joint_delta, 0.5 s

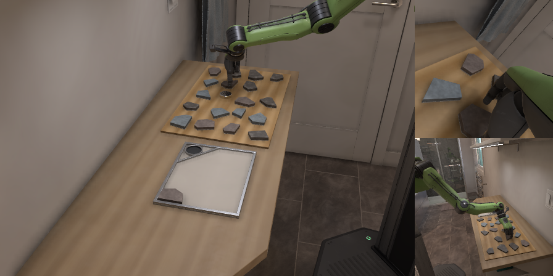R joints 15 38 58 -84 100, 394 -587 36, 0 0 -100, -40 -92 0, 40, tips 15 9 124, 15 84 125, 6 44 75, -10 40 66. Torso joints 858. Base. Camera 1058 802 732, -32 -78 -53, -93 38 1

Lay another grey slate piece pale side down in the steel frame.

R499501507495500501t500500500i500500500m500500500r500500500 T486
